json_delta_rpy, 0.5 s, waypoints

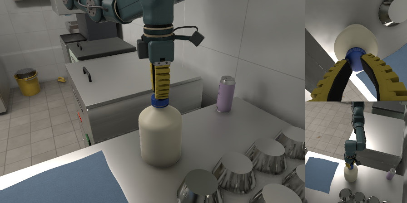R 488 112 201, 1 0 -100, 96 -27 1, 20. Base. Camera 903 -94 439, -79 36 -49, 43 90 -3

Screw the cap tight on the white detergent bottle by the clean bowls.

{"arm": {"position": {"x": -5.1, "y": -0.9, "z": -14.9}, "rotation": {"roll": -0.2, "pitch": 1.0, "yaw": 0.0}, "grip": 0.21}, "base": {"forward": 0.0, "left": -0.2, "turn_left": 0.0}}
